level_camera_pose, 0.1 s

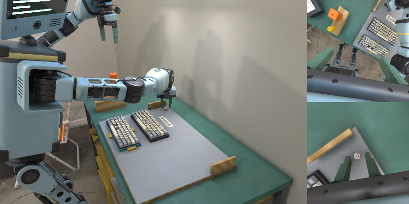R 44 611 1231, -1 99 16, 100 0 7, 34. L -235 200 1198, 0 100 0, 66 0 -75, 110. Base. Camera 1516, -2 43 90, 100 5 0
R511653558499599516600500507034 L441550549500600500566500425110 B500500500

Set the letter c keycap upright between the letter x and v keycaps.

R511651559504599516598500480028 L441550550
